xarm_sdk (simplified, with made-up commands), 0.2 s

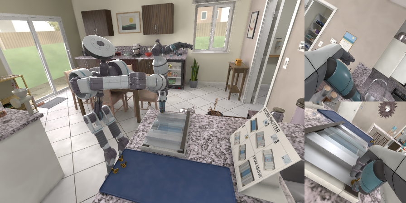R 539 219 68, 6 -15 -99, 32 -94 16, 13, tips 12 39 154, 33 69 154, 11 76 157. L 654 374 563, 90 -35 -24, -42 -85 -33, 119, tips 21 14 152, 30 -130 154, 6 -130 154. Base. Camera 1141 -798 731, -52 74 -44, 83 56 -5
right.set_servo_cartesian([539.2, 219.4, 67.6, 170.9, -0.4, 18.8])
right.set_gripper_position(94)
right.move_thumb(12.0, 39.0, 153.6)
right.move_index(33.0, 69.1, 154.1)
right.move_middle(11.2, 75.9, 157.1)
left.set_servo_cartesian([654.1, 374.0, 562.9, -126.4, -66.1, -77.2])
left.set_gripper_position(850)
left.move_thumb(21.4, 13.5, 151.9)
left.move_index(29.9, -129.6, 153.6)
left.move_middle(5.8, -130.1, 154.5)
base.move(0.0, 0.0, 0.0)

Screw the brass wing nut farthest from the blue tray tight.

right.set_servo_cartesian([536.2, 219.7, 66.5, 174.1, 0.1, 34.8])
right.set_gripper_position(87)
right.move_thumb(12.0, 38.0, 153.6)
right.move_index(33.0, 69.2, 154.1)
right.move_middle(11.2, 74.9, 157.1)
left.set_servo_cartesian([653.8, 373.5, 563.3, -126.4, -66.1, -77.3])
